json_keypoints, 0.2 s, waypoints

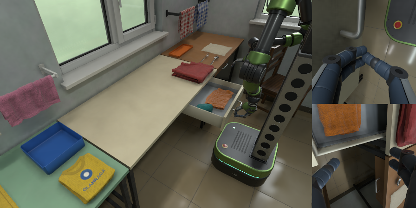R 263 -155 236, 55 0 -83, 83 0 55, 87, tips 0 -53 146, 12 52 147, -12 52 147. L 133 167 46, 53 0 -85, -85 0 -53, 0, tips 0 5 144, 12 -3 146, -12 -4 146. Base. Camera 16 1336 979, 46 -64 -62, -82 -57 -3
{"right": {"points": [196.3, -155.1, 336.0, 218.3, -154.8, 206.5, 307.5, -154.9, 265.9], "thumb": [0.0, -52.5, 145.8], "index": [11.5, 51.7, 146.7], "middle": [-11.5, 51.8, 146.6]}, "left": {"points": [69.0, 166.9, 147.6, 124.5, 167.1, 40.8, 141.4, 167.1, 51.4], "thumb": [0.0, 4.9, 144.0], "index": [11.5, -3.3, 146.2], "middle": [-11.5, -3.7, 146.0]}, "base": [0.0, 0.0, 0.000]}

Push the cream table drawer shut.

{"right": {"points": [196.1, -155.8, 335.9, 217.8, -155.5, 206.1, 307.5, -155.6, 265.9], "thumb": [0.0, -52.8, 145.7], "index": [11.5, 52.0, 146.6], "middle": [-11.5, 52.2, 146.6]}, "left": {"points": [73.9, 167.0, 143.3, 133.0, 167.3, 38.3, 149.8, 167.3, 49.7], "thumb": [0.0, 3.8, 144.1], "index": [11.5, -3.0, 145.4], "middle": [-11.5, -3.3, 145.9]}, "base": [0.0, 0.2, 0.000]}
